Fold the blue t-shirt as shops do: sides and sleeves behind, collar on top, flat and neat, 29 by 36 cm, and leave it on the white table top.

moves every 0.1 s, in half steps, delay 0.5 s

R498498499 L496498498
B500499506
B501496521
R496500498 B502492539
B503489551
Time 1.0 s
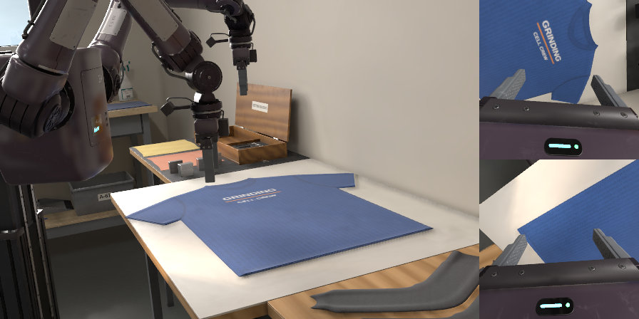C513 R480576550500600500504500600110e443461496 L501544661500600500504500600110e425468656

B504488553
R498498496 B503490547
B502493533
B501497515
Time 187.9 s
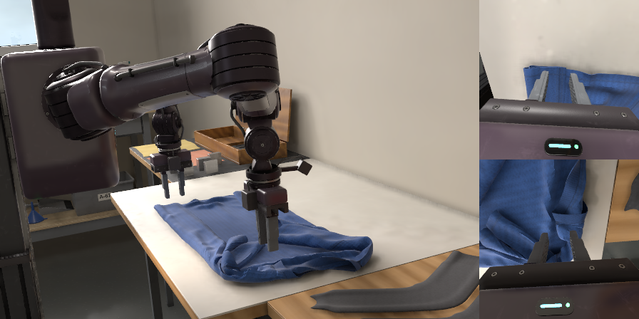C513 R507607513500600500537500407034e500510445 L445613637500600500593500537034e377523656

R499522498 L499510498
R499520498e504504505 L499510498
R499518498e504502507 L499508498
R499514498 L499506498
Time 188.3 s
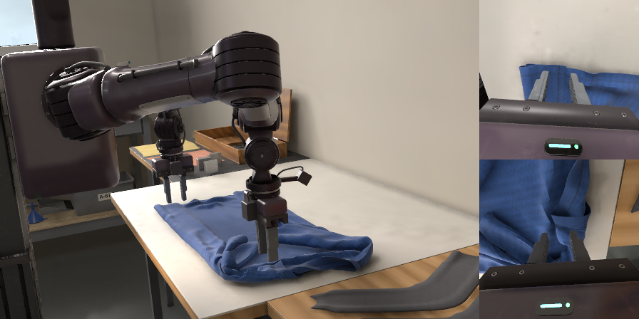C513 R507612513500600500537500407034e501513446 L446616636500600500593500537034e380522656

R497512497 L499506498
hold
R499502498
hold
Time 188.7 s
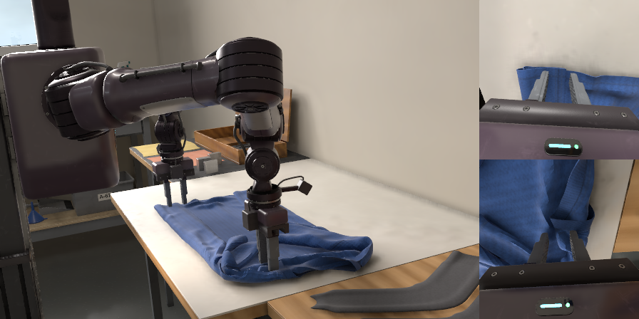C513 R507617513500600500538500407034e502514447 L447619636500600500593500537034e381522657

hold
R499500498500500500497 L499500498500500500497
R499500498500500500508 L499500498500500500496
L499500498500500500508
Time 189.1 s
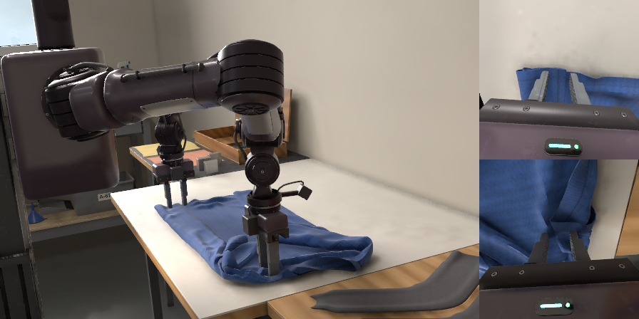C513 R507619513500600500538500407034e502515448 L447620636500600500593500537034e381523657

hold
R499500498501500502497
L499500498500500500497
hold
R499500498502500499497
hold
R499500498500500500497 L497500497500500500497
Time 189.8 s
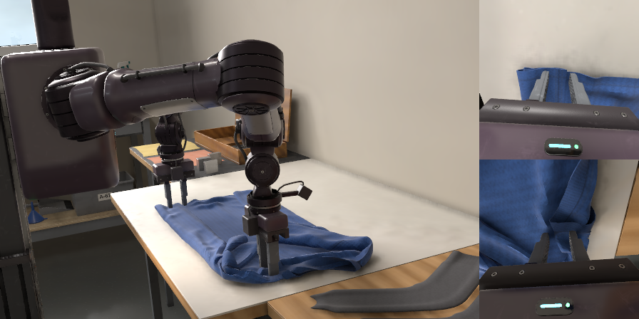C513 R507620513500600500538500407032e502515448 L447620636500600500593500537030e382523657

hold
R499500498500500500497 L499500498500500500497
hold
R499500498500500500497 L499500498502500499497
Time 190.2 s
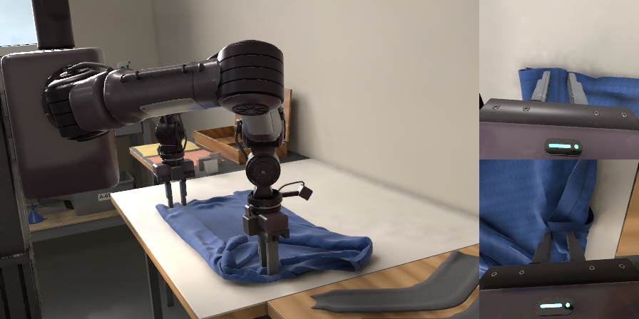C513 R507620513499600500538500407025e502515448 L447620636500600500593500537027e382522657

hold
R499500498500500500497 L499500498500500500497
hold
R499500498500500500497 L500500500500500500497
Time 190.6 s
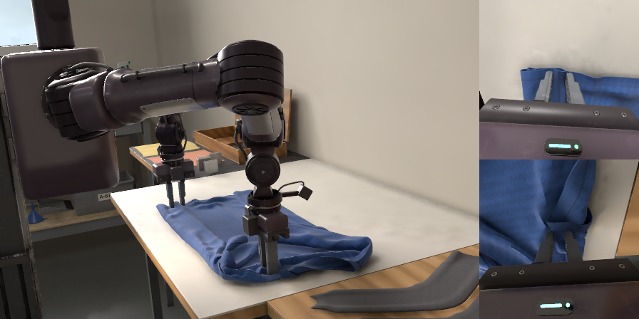C513 R507620513499600500538500407019e502515448 L447620636499600500593501537021e382522657

hold
R499500498502500499497 L499500498500500500497
hold
R499500498500500500497 L499500498502500499497
